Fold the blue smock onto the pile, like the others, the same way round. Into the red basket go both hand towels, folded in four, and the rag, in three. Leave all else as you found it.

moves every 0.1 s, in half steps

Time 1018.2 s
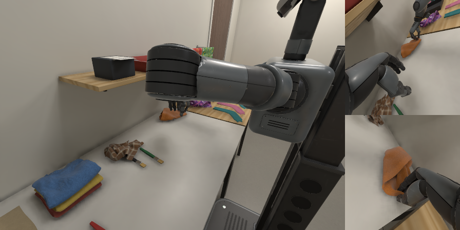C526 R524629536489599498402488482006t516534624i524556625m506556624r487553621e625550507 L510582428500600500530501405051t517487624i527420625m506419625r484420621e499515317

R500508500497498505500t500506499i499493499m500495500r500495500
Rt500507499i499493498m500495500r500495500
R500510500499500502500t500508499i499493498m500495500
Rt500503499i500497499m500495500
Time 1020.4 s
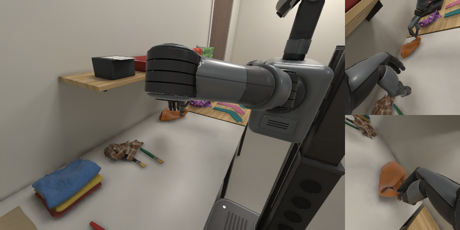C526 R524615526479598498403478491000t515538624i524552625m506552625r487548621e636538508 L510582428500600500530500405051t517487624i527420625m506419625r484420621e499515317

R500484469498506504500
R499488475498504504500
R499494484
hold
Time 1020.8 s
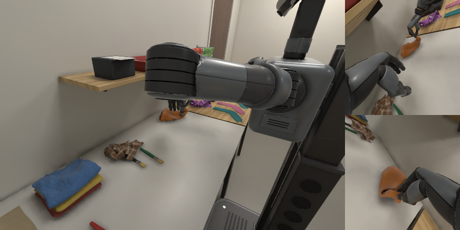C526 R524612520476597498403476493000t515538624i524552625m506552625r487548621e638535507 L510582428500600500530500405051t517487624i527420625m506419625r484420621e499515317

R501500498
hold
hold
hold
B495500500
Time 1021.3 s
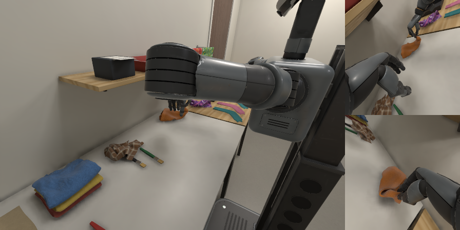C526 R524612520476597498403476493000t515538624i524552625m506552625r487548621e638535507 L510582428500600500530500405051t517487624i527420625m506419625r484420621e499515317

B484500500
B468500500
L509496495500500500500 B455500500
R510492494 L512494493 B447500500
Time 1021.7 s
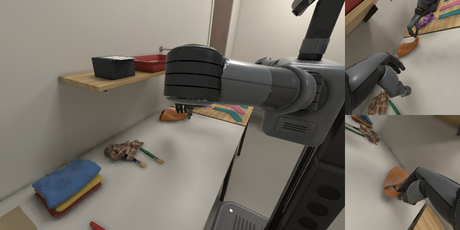C526 R536612513476597498403476493000t515538624i524552625m506552625r487548621e648535501 L522582421500600500530500405051t517487624i527420625m506419625r484420621e509515311

B444500500
B447500500
R496504503500502500500 B457500500
L495502502 B470500500
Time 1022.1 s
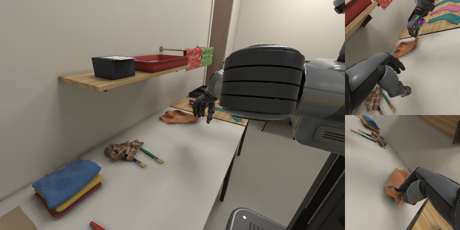C526 R555612501476597498403476494000t515538624i524552625m506552625r487548621e667535489 L541582409500600500530500405051t517487624i527420625m506419625r484420621e528515300

R495504502500500500500 B486500500
hold
R494504504
hold
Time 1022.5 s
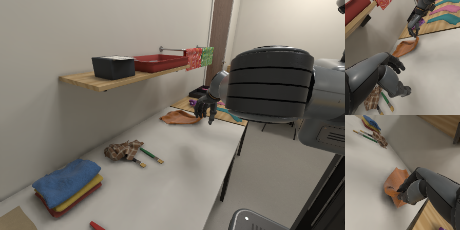C526 R555613501476597498403476494000t515538624i524552625m506552625r487548621e670535488 L541582409500600500530500405051t517487624i527420625m506419625r484420621e531515298

hold
hold
hold
hold
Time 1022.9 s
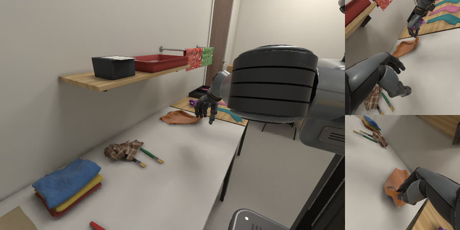C526 R556612500476597498403476494000t515538624i524552625m506552625r487548621e670535488 L542582408500600500530500405051t517487624i527420625m506419625r484420621e531515298

hold
hold
hold
hold
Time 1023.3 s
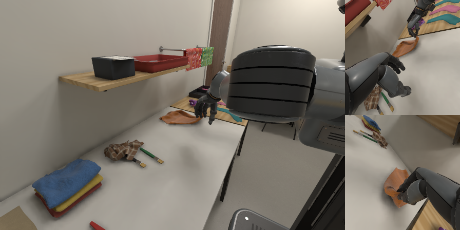C526 R556612500476597498403476494000t515538624i524552625m506552625r487548621e670535488 L542582408500600500530500405051t517487624i527420625m506419625r484420621e531515298

hold
R497490496500502500500 L491500496503498499500t500497500i500502500m500502500r500502500
R494478490499504502500 L482498491504496500500t500496500m500501500r500503500
R492464480501504503500 L473496487507494499500t501485498i499508499m500504499
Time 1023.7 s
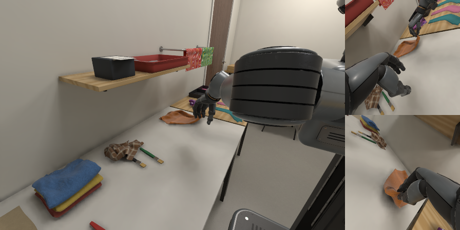C526 R555609499475597498403475495000t515538624i524552625m506552625r487548621e671534488 L539582407500600502532502405046t517484624i526421625m506421625r485422621e532515296

R491456478501506503500 L466496483510492498500t500497500i500502500m500501500
R489452477500508504500 L461496483510490498500t501489498i499507499m500505499
R487452476500508504500 L460496482510490498500t500506501i500498501m500501501
R489452477500506504500m500486492 L461496483512490499500i500498500
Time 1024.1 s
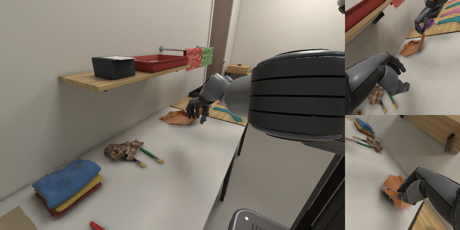C526 R552599494472596500404472500000t515538624i524552625m506552625r487548621e674533487 L531581404501599510539509408037t517478623i526426625m506424624r485422621e535515289

R489452477500506504500 L461498483513490497500
R487452476500506504500 L462498481513490497500
R487452476501506503500 L462496481513488497500
R487454476499508502500 L463496484514486498500
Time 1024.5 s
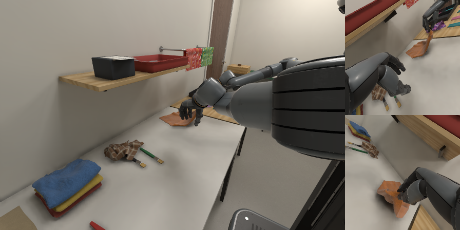C526 R550588489470595502405470505000t515538624i524552625m506552625r487548621e676533486 L523580401502598520547516413043t517483624i526423624m506423625r485422621e539516283

R488454474498508504500 L467496486515486496500
R488454474500506504500 L477498489516484495500
R488452474501506503500 L484496492515484492500
R488452474501508503500 L489496495514484489500
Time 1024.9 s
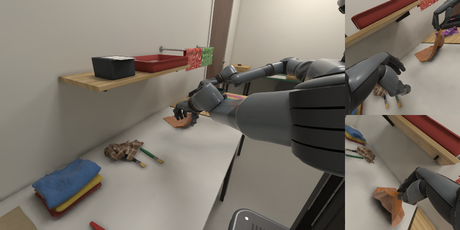C526 R547578483468595503406468510000t515538624i524551625m506552625r487548621e675532486 L518579399504595531557523421043t517483624i526423624m506423625r485422621e542518278

R488454474501508503500 L491498496512484488500
R486454473501508503500 L493498496511484487500
R486454473501506503500 L495498497512484486500
R488452474501506503500e487490505 L495498497512484486500
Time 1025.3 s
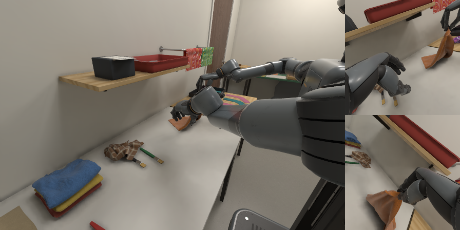C526 R544568478467594506407466515000t515538624i524551625m506552625r487548621e673532487 L517579399510591540569523431043t517483624i526423624m506423625r485422621e543519276

R488454474499508502500 L495498497512484486500
R486454473501508503500 L495496497512484486500
R486454473501508503500 L496498498511484487500
R488452474501508503500 L496500498511484487500
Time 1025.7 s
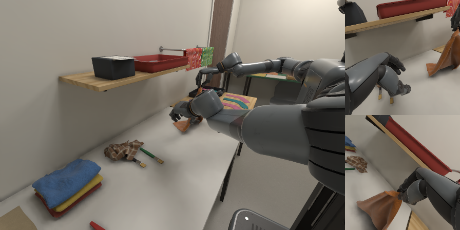C526 R542559472466594508409465520000t515538624i524551625m506553625r487548621e669531488 L516578398513586549578521442043t517483624i526423624m506423625r485422621e544520275

R488452474501508503500 L497500496512484486500
R488452474501506503500 L497498496512484486500
R489452477500506504500 L496498498512484486500
R489452477500508504500 L496500498510486485500
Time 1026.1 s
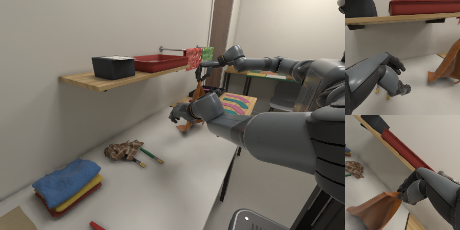C526 R539548467464593510411462525000t515538624i524551625m506553625r487548621e663531489 L515578398516580557587516453043t517483624i526423624m506423625r485422621e545522273

R489452477501510503500 L497500496510486485500
R490452479501510503500 L497500496512484486500
R490452479500508504500 L499498497511484487500
R491450478502508505500e468488502 L501500498511484487500
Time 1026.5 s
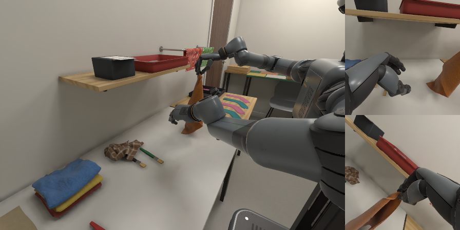C526 R537538462462592513414460531000t515538624i524551625m506553625r487548621e656531489 L515577398517574565593510464043t517483624i526423624m506423625r485422621e546524272

R492450480503510504500e464482500 L500500500512484486500e501502498
R492450480503510504500 L498500499512484486500
R492450480502508505500 L499500497511484487500
R493460483500506504500 L501502498508488488500
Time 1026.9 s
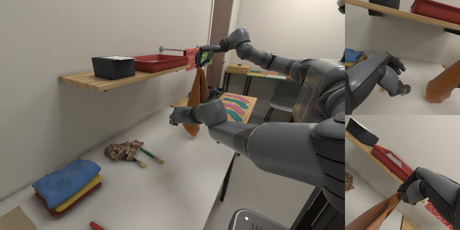C526 R535527458460590517417457535000t515538624i524551625m506553625r487548621e648527489 L515577398516566573597502476043t517483624i526423624m506423625r485422621e547525271

R495470488501506503500 L501500498506492492500
R498484495 L500500500
hold
L500500500500500500500
